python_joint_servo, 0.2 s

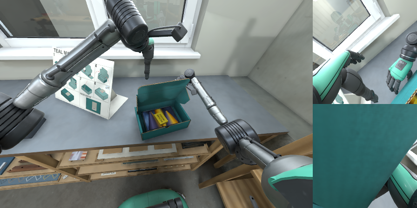R joints 53 22 -20 63 86 -92 -81, 573 -130 829, 1 35 -94, -8 94 35, 79, tips 15 -1 124, 21 93 126, 4 94 125, -13 95 122, -27 96 107. L joints 86 14 -59 102 34 -91 53, 556 -74 1067, 26 -8 -96, -92 27 -27, 96, tips 15 12 123, 21 -106 124, 4 -106 125, -12 -107 122, -28 -104 102. Torso joints 208. Base. Head -12 36. Camera 159 -18 1257, 68 -16 -72, -20 -98 3
right.servo_j([0.919, 0.375, -0.345, 1.106, 1.509, -1.608, -1.417])
right.gripper.move(0.079)
right.move_thumb(0.015, -0.001, 0.124)
right.move_index(0.021, 0.093, 0.126)
right.move_middle(0.004, 0.094, 0.125)
right.move_ring(-0.013, 0.095, 0.122)
right.move_little(-0.027, 0.096, 0.107)
left.servo_j([1.498, 0.237, -1.026, 1.777, 0.601, -1.583, 0.923])
left.gripper.move(0.096)
left.move_thumb(0.015, 0.012, 0.123)
left.move_index(0.021, -0.106, 0.124)
left.move_middle(0.004, -0.106, 0.125)
left.move_ring(-0.012, -0.107, 0.122)
left.move_little(-0.028, -0.104, 0.102)
torso.move(0.208)
base.move(0.000, 0.000, 0.000)
head.move(-0.202, 0.634)

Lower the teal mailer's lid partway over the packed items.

right.servo_j([0.906, 0.378, -0.343, 1.117, 1.511, -1.604, -1.417])
right.gripper.move(0.080)
right.move_thumb(0.016, -0.001, 0.124)
right.move_ring(-0.013, 0.094, 0.122)
right.move_little(-0.027, 0.095, 0.107)
left.servo_j([1.551, 0.073, -1.085, 1.608, 0.556, -1.606, 0.990])
left.move_thumb(0.015, 0.013, 0.123)
left.move_little(-0.028, -0.105, 0.102)
